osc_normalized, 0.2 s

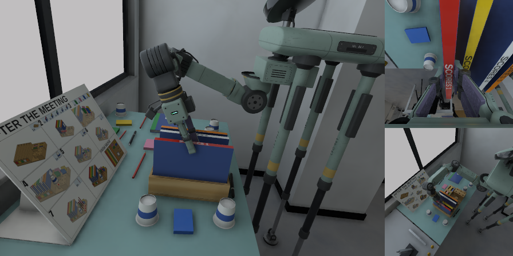R 465 420 960, -42 -2 -91, 2 -100 1, 16. Base. Camera 460 983 1269, 1 -91 -41, -99 -6 10

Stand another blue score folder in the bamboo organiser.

[0.000, 0.001, -0.031, 0.000, 0.000, 0.000, 0.87, 0.000, 0.000, 0.000]
